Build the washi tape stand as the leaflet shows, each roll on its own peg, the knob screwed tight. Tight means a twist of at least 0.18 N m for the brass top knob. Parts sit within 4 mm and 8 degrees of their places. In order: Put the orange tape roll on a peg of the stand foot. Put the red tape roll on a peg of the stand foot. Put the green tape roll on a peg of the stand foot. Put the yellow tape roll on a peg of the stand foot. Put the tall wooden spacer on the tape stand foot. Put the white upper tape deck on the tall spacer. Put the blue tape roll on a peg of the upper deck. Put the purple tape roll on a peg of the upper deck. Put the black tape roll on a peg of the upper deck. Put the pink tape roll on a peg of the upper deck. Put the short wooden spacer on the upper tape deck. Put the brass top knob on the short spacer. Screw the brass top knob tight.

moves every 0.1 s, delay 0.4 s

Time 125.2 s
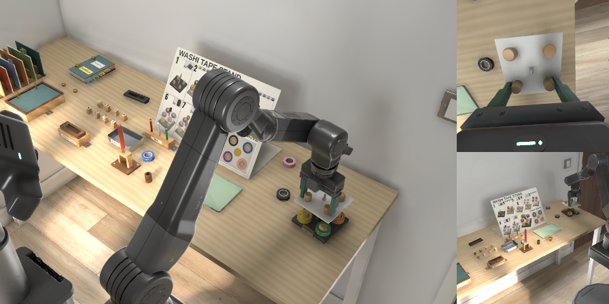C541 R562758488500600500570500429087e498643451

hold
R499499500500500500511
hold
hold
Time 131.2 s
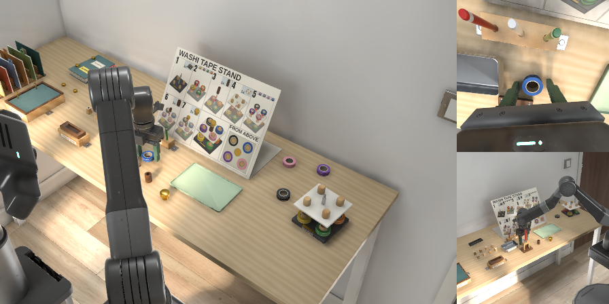C541 R435780563500600500592500460056e433664491

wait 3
R501483499
R503467498
R512455493
R522455488500501499500
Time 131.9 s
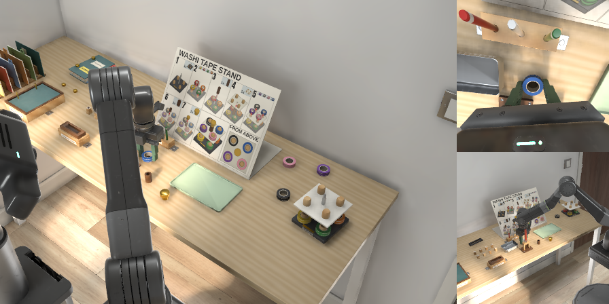C541 R435780563499600500592500460041e434664491

R537462482500503499500
R549474476500504500500
R557484472500504500500
R559490471500504500500
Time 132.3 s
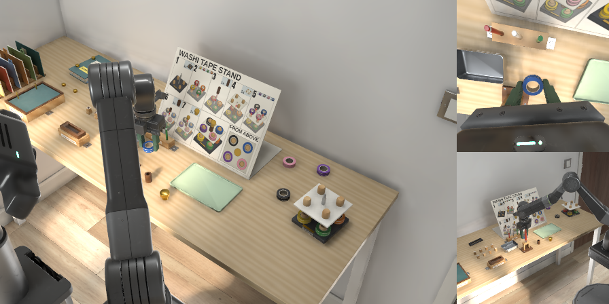C541 R438766562500600500592500460041e436657486

R559493472500504500500
R559493471500504500500
R559493471500504499500
R559493471500504499500
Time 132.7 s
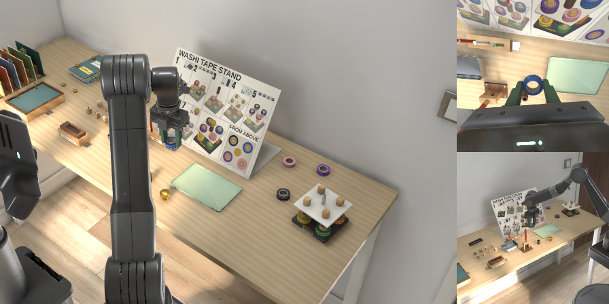C541 R460756552500600500589500455041e446647476

R558493471499504499500
R558492472499504500500
R559492472500504500500
R559493471500504499500
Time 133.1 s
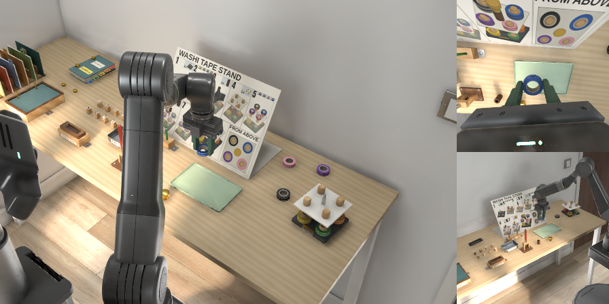C541 R485754540500600501587501450041e458641469

R558493471500504499500
R558493472500504499500
R559493472500504500500
R559493472500504500500
